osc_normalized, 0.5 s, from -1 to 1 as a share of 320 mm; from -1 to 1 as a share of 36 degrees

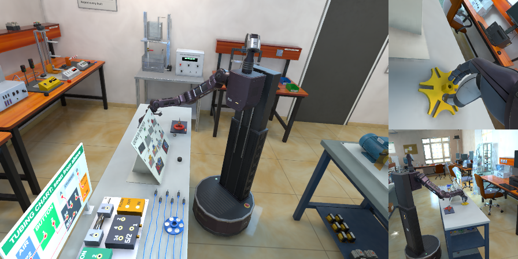R 520 -428 37, 0 0 -100, 100 5 0, 28, tips 13 19 104, 20 60 105, 5 60 105, -8 34 56, -18 33 51. Base. Camera 1134 814 868, -57 -65 -51, -78 62 9

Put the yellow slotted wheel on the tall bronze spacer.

[0.002, -0.001, -0.028, 0.000, 0.000, 0.000, 0.47, -0.002, 0.016, 0.001, -0.001, -0.009, 0.002, -0.002, -0.012, -0.002, 0.000, 0.000, 0.000, 0.000, 0.000, 0.000, 0.000, 0.000, 0.000]
